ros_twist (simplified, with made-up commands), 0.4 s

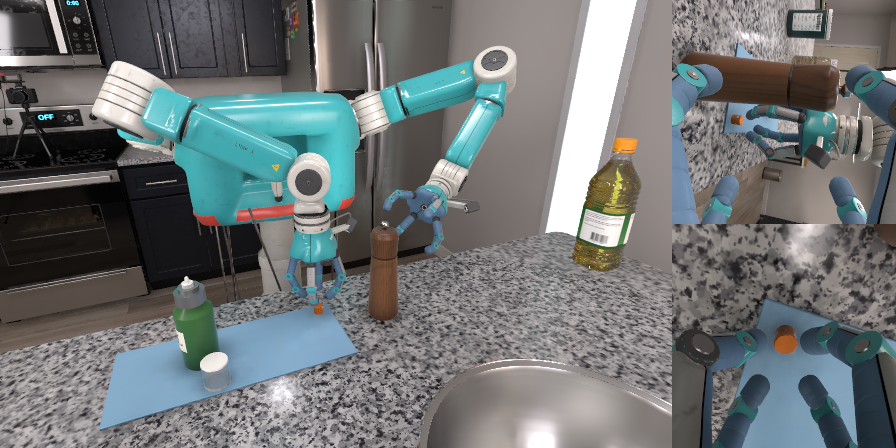R 445 7 48, 0 0 -100, 93 -37 0, 33, tips 0 -23 123, 23 0 123, 0 23 123, -23 0 123. L 419 202 135, 60 -77 -24, 66 30 68, 98, tips 0 56 123, 56 0 123, 0 -56 123, -56 0 123. Base. Camera 1014 -120 410, -89 26 -37, 29 96 -3

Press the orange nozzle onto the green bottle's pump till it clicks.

right_twist: {linear: {x: 0.001, y: 0.000, z: -0.008}, angular: {x: 0.00, y: 0.00, z: 0.00}}
right_gripper: {position: 0.032}
right_thumb: {thumb_x: 0.000, thumb_y: 0.003, thumb_z: -0.001}
right_index: {index_x: 0.000, index_y: 0.000, index_z: 0.000}
right_middle: {middle_x: 0.000, middle_y: 0.000, middle_z: 0.000}
right_ring: {ring_x: 0.000, ring_y: 0.000, ring_z: 0.000}
left_twist: {linear: {x: 0.001, y: -0.002, z: 0.001}, angular: {x: 0.00, y: 0.00, z: 0.00}}
left_gripper: {position: 0.098}
left_thumb: {thumb_x: 0.000, thumb_y: 0.000, thumb_z: 0.000}
left_index: {index_x: 0.000, index_y: 0.000, index_z: 0.000}
left_middle: {middle_x: 0.000, middle_y: 0.000, middle_z: 0.000}
left_ring: {ring_x: 0.000, ring_y: 0.000, ring_z: 0.000}
cmd_vel: {linear: {x: 0.000, y: 0.000}, angular: {z: 0.000}}
